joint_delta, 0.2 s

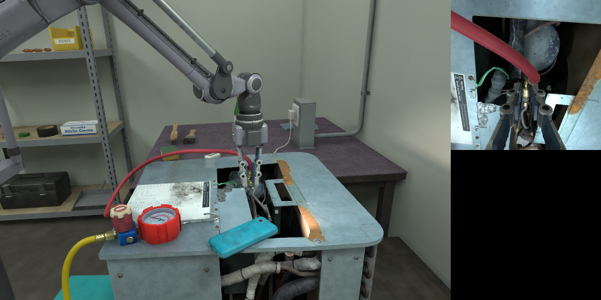R joints -31 59 132 0 91 114, 494 298 8, -1 -1 -100, 99 13 -1, 15. Camera 418 -401 332, 2 94 -33, 100 -4 -5

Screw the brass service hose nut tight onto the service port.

R472440609434366535495
